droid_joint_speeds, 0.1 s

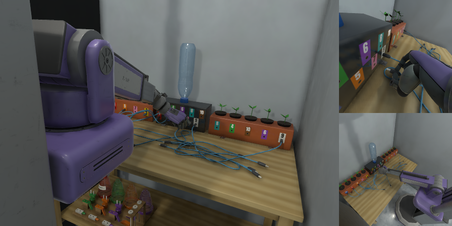R joints -9 71 157 -51 -66 129, 735 -39 29, 41 -10 -91, -5 -99 9, 0, tips 18 38 104, 19 57 103, 7 33 70, -8 29 63, -17 31 56. Torso joints 705. Base. Camera -305 -371 444, 89 35 -30, 38 -92 5

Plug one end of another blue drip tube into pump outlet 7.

[0.00, 0.00, 0.000, 0.00, 0.00, 0.00, 1.00, -0.001, -0.010, 0.019, -0.010, 0.012, 0.021, 0.000, 0.000, 0.000, 0.000, 0.000, 0.000, 0.003, -0.001, 0.014, 0.000, 0.000, 0.000, 0.00]
